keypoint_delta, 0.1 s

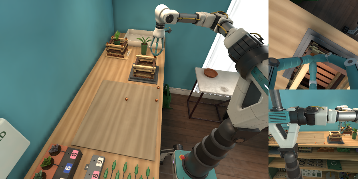R 176 578 945, -1 100 1, -18 1 -98, 0, tips 0 -6 199, 5 2 199, -4 2 198. Base. Camera 721, 2 71 70, 100 -3 0

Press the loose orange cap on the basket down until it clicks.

R500513502503501498503501498t500508498i489495497m510495497 B500500500
